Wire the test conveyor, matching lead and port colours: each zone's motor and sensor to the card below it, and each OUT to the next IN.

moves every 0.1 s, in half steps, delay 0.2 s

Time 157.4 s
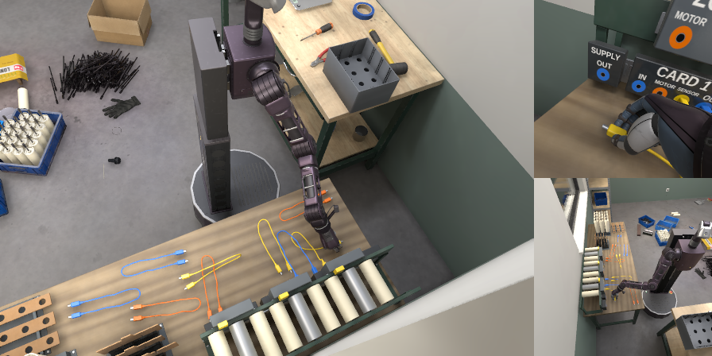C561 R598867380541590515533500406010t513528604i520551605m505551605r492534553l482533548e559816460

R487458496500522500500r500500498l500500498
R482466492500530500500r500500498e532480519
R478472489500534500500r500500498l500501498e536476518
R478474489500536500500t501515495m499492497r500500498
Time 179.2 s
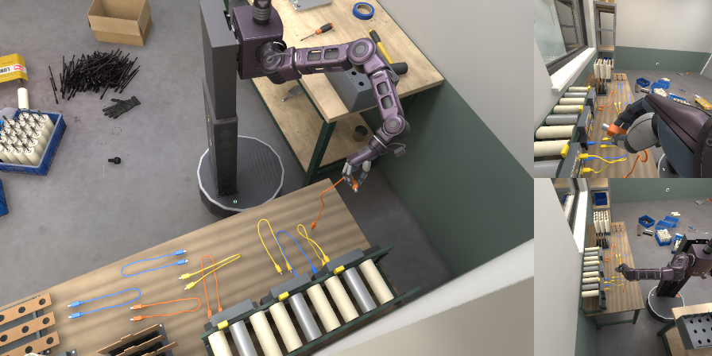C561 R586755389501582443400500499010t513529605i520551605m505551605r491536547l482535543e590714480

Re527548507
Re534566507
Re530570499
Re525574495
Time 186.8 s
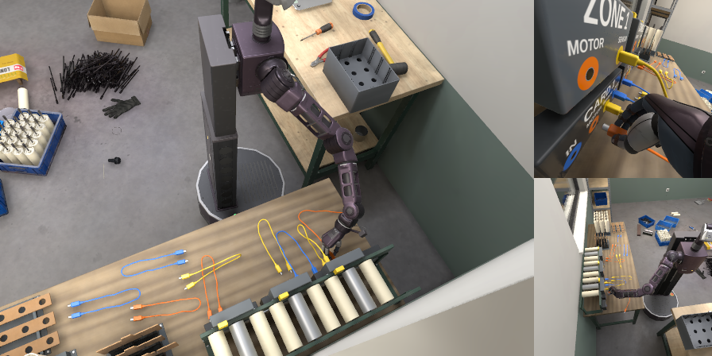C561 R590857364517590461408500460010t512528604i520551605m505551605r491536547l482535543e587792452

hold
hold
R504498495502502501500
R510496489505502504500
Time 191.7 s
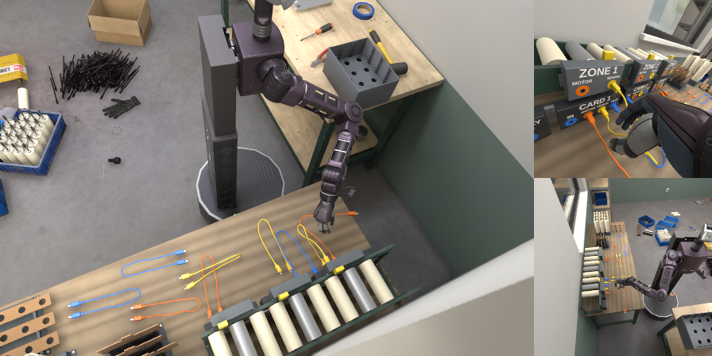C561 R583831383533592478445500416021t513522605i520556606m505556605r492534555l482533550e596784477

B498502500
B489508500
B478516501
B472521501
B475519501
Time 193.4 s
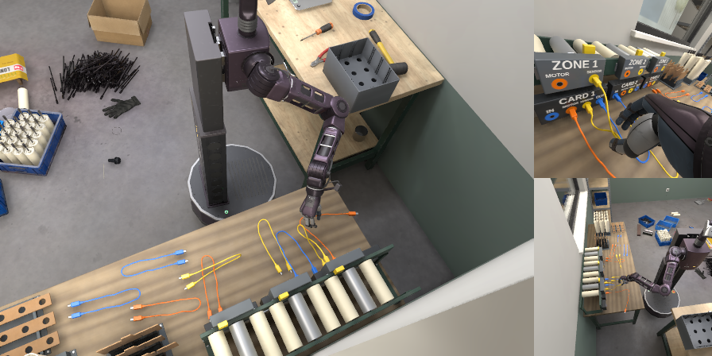C561 R570831387534591478445500416021t513522605i520556606m505556605r492534556l482533550e584784482

R528514518500488500500e480538523
R541524530498480499500e467556538
R548530541499474497500e454568546
R557538552499470497500e442574548
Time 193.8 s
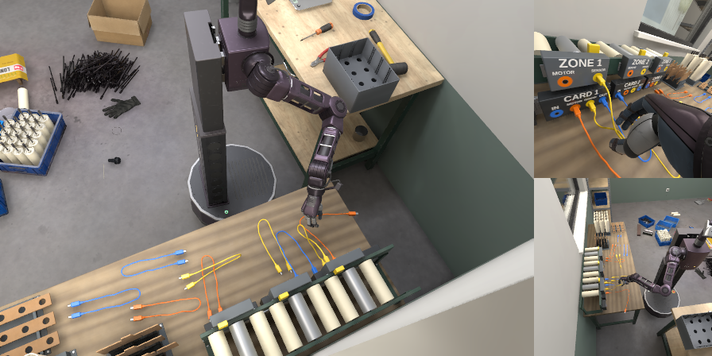C561 R573833389534591479448500414021t513522605i520556606m505556605r492534556l482533550e582788485

R563544558501466498500e438568547
R566546562501464498500
R567546560499462497500
R565544559499464497500
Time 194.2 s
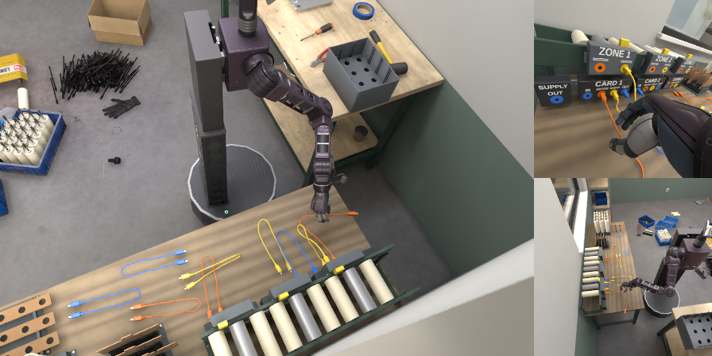C561 R585840399539591486467500406021t513522605i520556606m505556605r492534556l482533550e571801495

R562542556499466497500
R555542543501474498500e461532502
R547542530501482498500e459536489
R537536516501490498500e466530481
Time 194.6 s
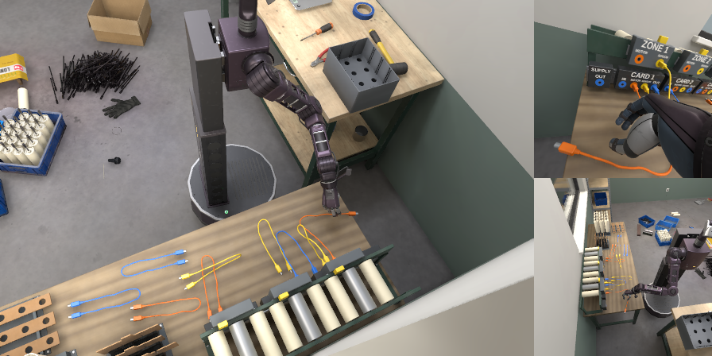C561 R599849411542591496491499400021t513522605i520556606m505556605r492534556l482533550e563808501

R525528506e479520481
R514516502e488512486
Re496506494
hold
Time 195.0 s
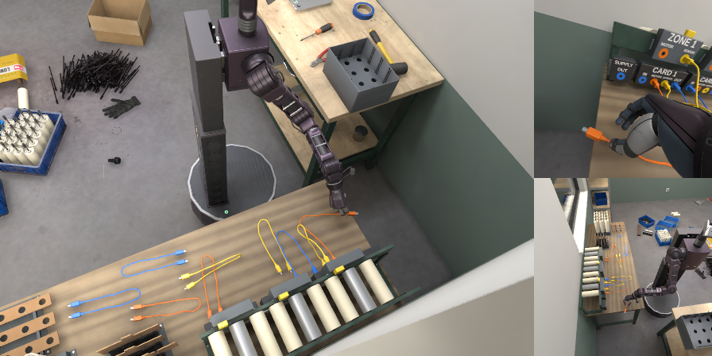C561 R607857415543590500500500400021t513522605i520556606m505556605r492534556l482533550e557813498

hold
hold
R510506501500498500500e495506488
R521514500500496500500e488510477
R532522500500494500500e487512468
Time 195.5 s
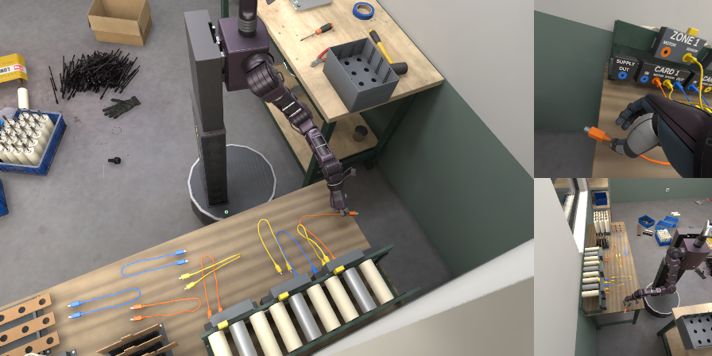C561 R608858415543590500500500400021t513522605i520556606m505556605r492534556l482533550e556814498

R536526499500494500500e490512465
R529530501500494500500e488514465
R518528502e487512470
R508524501
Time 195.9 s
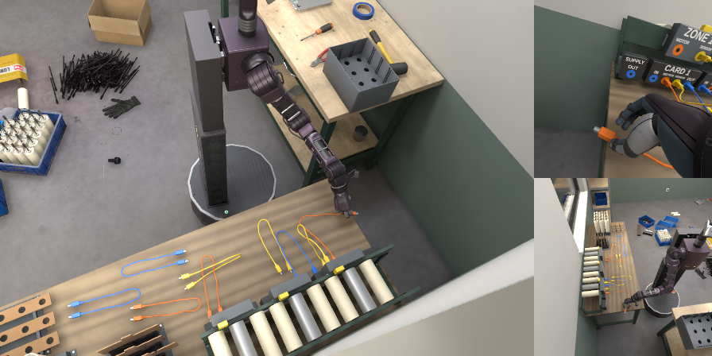C561 R614862415543590502504500400021t513522605i520556606m505556605r492534556l482533550e554816492

R502518501
R499508502
hold
R499500502
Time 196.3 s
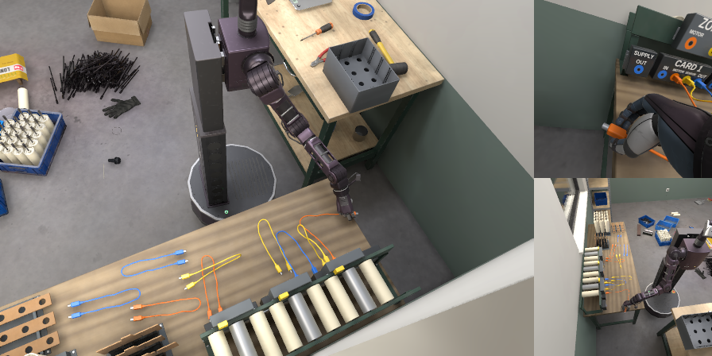C561 R616868415543590502505500400021t513522605i520556606m505556605r492534556l482533550e552818488

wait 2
Rt500505500i500494500m500495500
hold
Rt500505500i500494500m500495500
Rt500505500i500494500m500495500
Rt500500499i500499500m500495500
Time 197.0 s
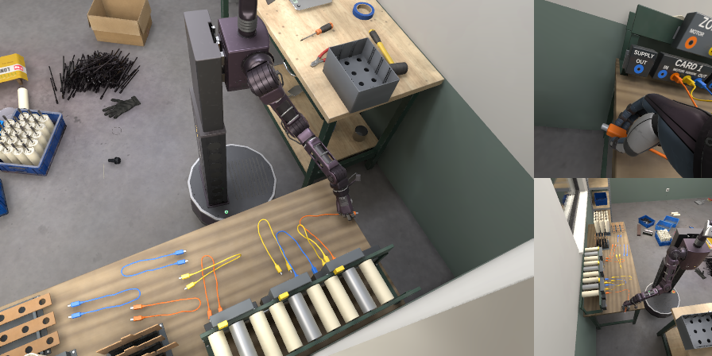C561 R616868415543590502505500400014t513525605i520552606m505553605r492534556l482533550e552818488

Rt501508498i499495498m500497499r500500499
Rt502517494i498492496m499495496r500500498l501500498
Rt502523491i498489495m499492495r500500497
R499492502t502519493i499491497m499493497
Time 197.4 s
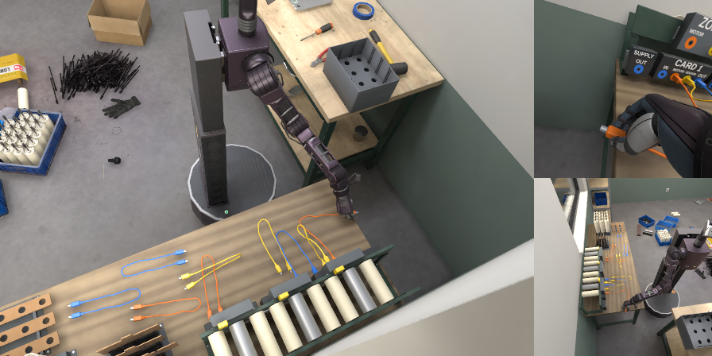C561 R616868415543590502505500400012t513525605i520550606m506550606r492534555l482533550e552818488

R497476501t502514495i499492497m500495498r500500498l501500498
R499462502498504499500m500494498r500500498
R499456502500512500500r500500498l500500498e505496510
R499460504500522500500r500500498l500500498e507494511
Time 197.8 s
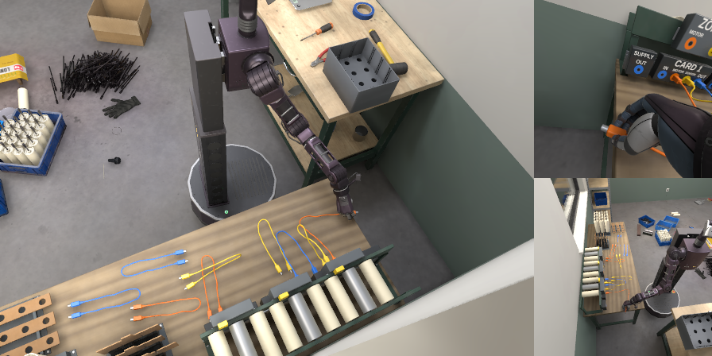C561 R616866415543590502505500400010t513528604i521550606m505551605r492534553l483533548e552818489

R499468504500530500500e511492510
R501472504500534500500r500500498l500500498e518488510
R501474503500536500500e519488506
R499478502498534499500e515490501
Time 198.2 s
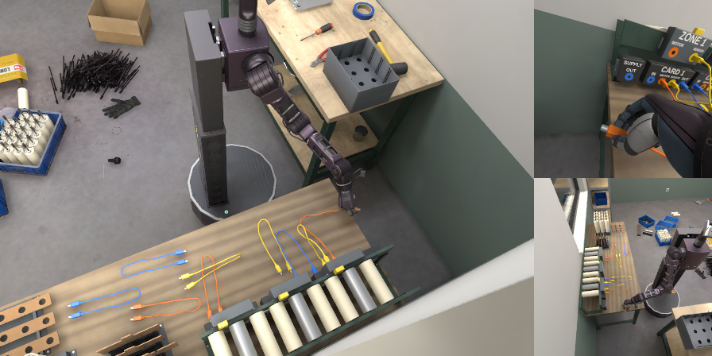C561 R616859415543590496492500400010t513527604i520549605m506551605r492533550l482533545e554817491

R499480502498530499500m499494497r500501499l500501499e510494495
R499484502500526500500e509496492
R499486502500520500500e510494495
R499492502500512500500
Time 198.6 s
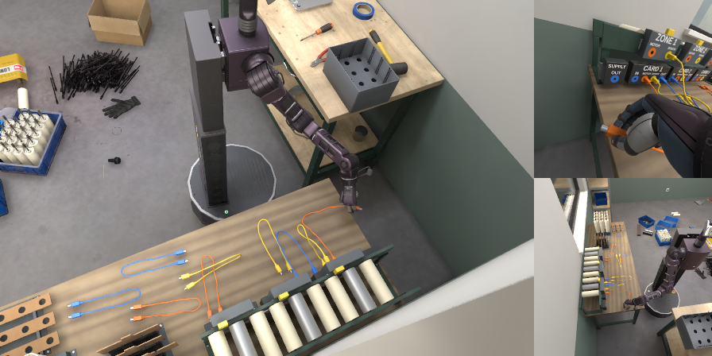C561 R616854415541590486468500405010t513527604i520549605m506551605r492533549l482533544e557815492

R499494502r500501499l500501499
hold
hold
hold
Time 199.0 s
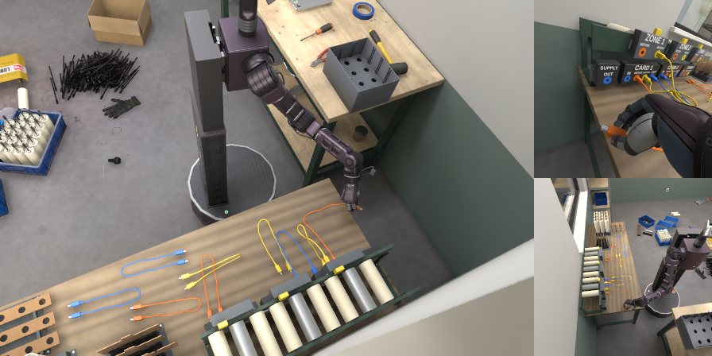C561 R616852415539590482459500409010t513527604i520549605m505551605r492534548l482534543e558814491

Rr499501499l500501500 B502501495
B508502482
B517504464
B525506448
B529507439
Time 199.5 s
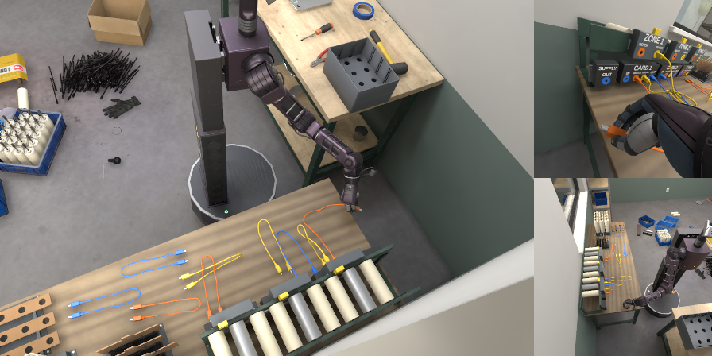C561 R614852412539590481456500410010t513527604i520549605m505551605r491536547l481535543e560814489

B530507437
B526506444
B520505457
B511502476
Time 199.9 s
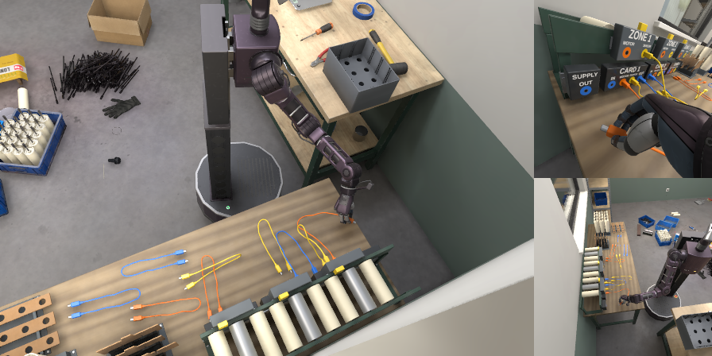C561 R607852399535590475444500417010t513527604i520549605m505551605r491536547l481536543e564814484

hold
hold
hold
hold
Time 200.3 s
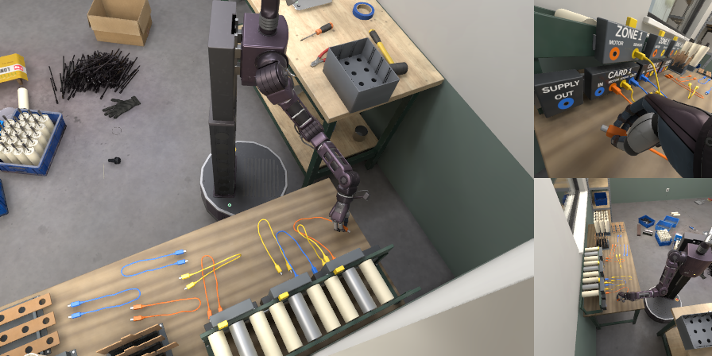C561 R602852392533590473437500422010t513527604i520549605m505551605r491536547l481536543e566814480

hold
hold
hold
R497496501
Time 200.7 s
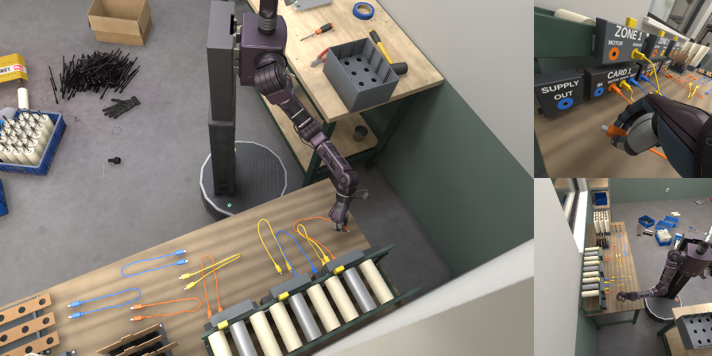C561 R602852392533590473437500422010t513527604i520549605m505551605r491536547l481536543e566814481

R494490494500506500500
R488480486500514500500
R483468475500520500500
R479460468500526500500
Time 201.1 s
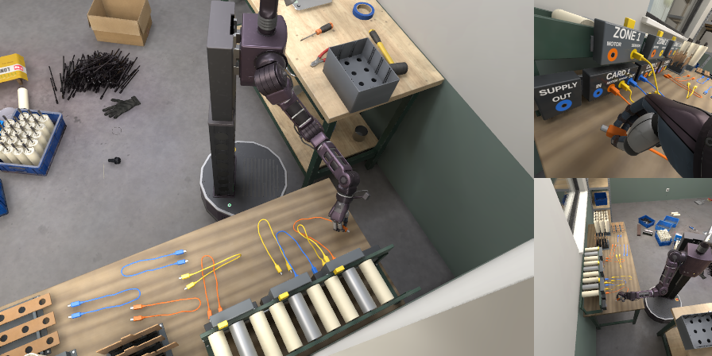C561 R601851391533590472435500424010t513527604i520549605m505551605r491536547l481536543e566813480

R477452461500530500500
R472446457500534500500
R471442455500536500500e540454456
R472446455500536500500e545442458
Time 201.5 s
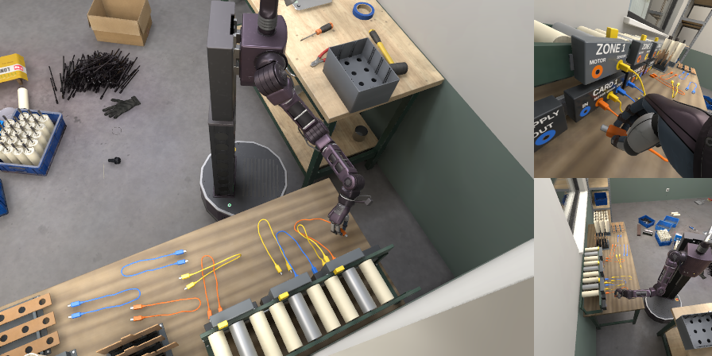C561 R596841382526590466420500440010t513527604i520549605m505551605r491536547l481536543e572808472

R484456453500528500500t502516495m500494497e543436453
R495468450500520500500t502515495e532438445
R507480454500512500500e521446448
R509490465e512460458
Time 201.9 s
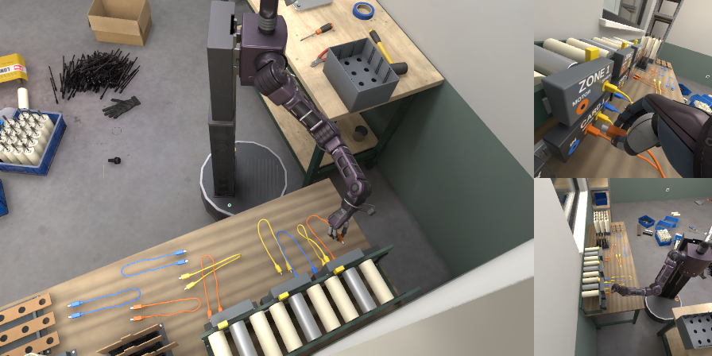C561 R592833372518590461409500458010t513527604i520549605m505551605r491536547l481536543e580796463

R506494481e504478476
R501496496
hold
hold
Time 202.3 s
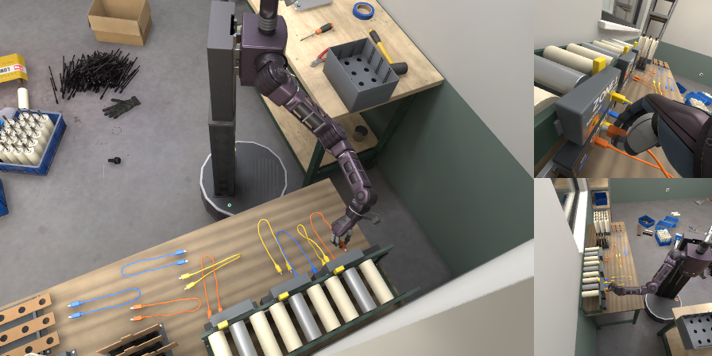C561 R594832367517590461408500460010t513527604i520549605m505551605r491536547l481536543e582790457

hold
hold
hold
hold
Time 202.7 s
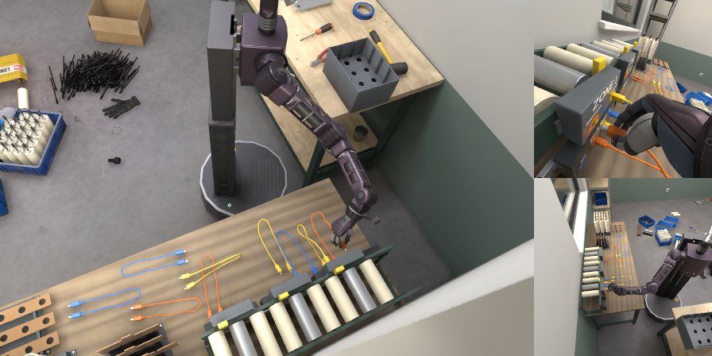C561 R594832367517590461408500460010t513527604i520549605m505551605r491536547l481536543e581790457

R502500494496504499500
R505500485494508498500
R505498485
R504496489
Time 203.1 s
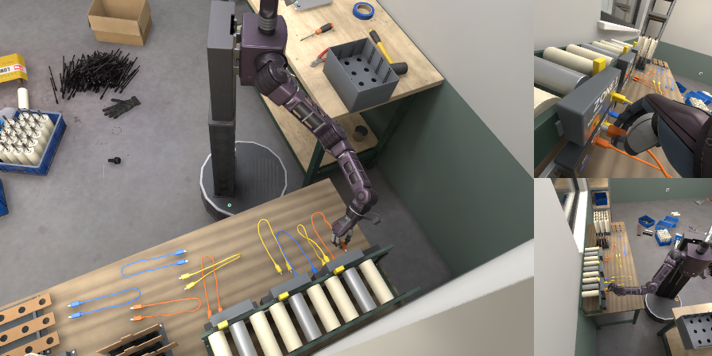C561 R594832366517590459408500461010t513527604i520549605m505551605r491536547l481536543e581790457

R504498495
R501498496
R501498498
hold
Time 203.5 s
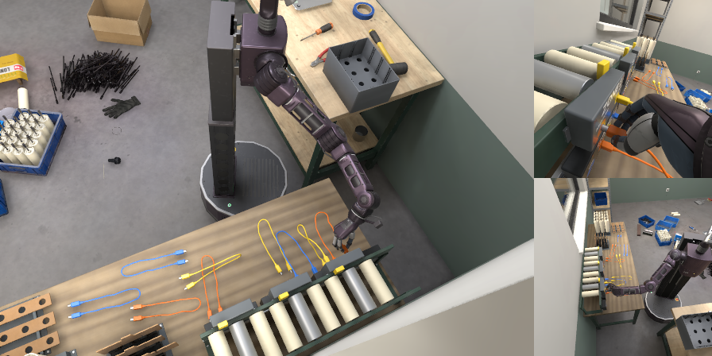C561 R595832363517589458407500463010t513527604i520549605m505550604r491536547l481536543e580789453

Rt503516495i498491497
Rt504518494i498490497m499493497
Rt504520493i498489496m499492497
Rt504521492
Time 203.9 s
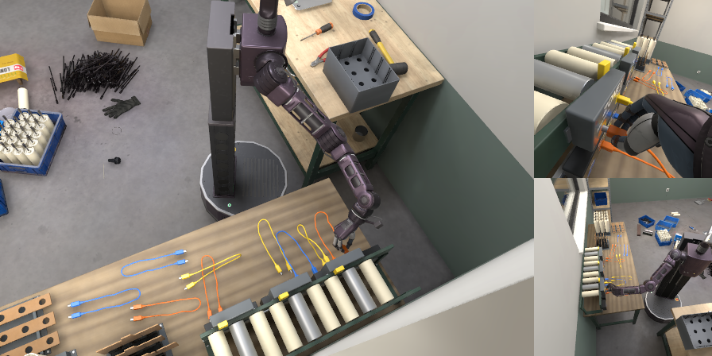C561 R595832363517589458407500463010t512527604i520549605m505551604r491536547l481536543e580788452

Rt504524490i497487494m500490495
R503500497t505526488i497486494m500488494
R507500492t505527488
R508500488i498485494
R511500487
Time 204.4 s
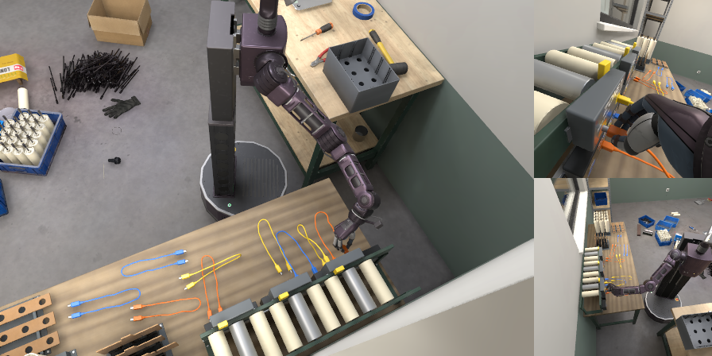C561 R596832363517589458407500463009t512528604i519549605m506550604r491536547l481536543e580788451

R511502487
R511502485
R513502485t505526488i497486494
R513502485
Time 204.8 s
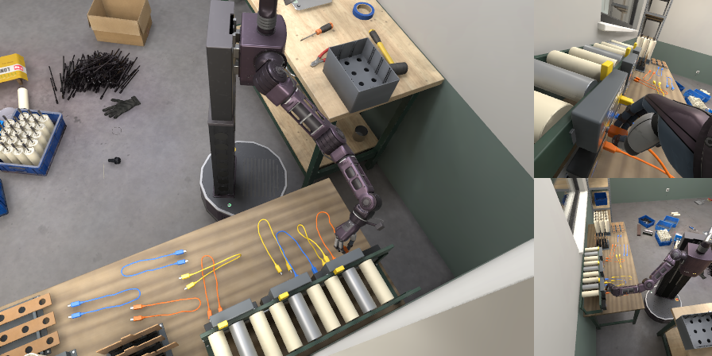C561 R596832361516590458407500464009t511528604i520549605m506551604r491536547l481536543e579786447

hold
hold
hold
hold
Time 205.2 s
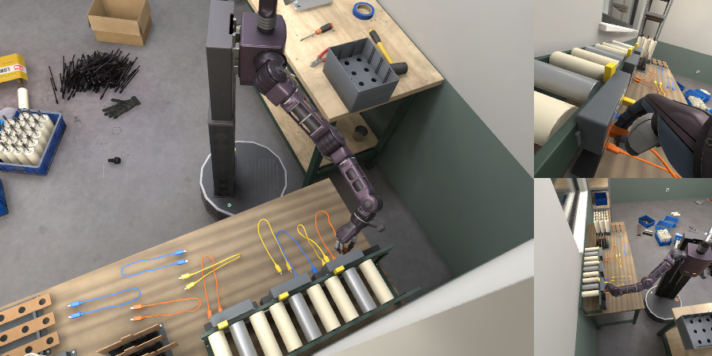C561 R597832360516590458407500464009t508529603i519550605m506551604r491536547l481536543e578785445

Rt506524490m498488495
R504502499t503512496i500493498m499494498
R503504505t500499500i500501500m501500500
R502504507t500498500i500502500m501502500
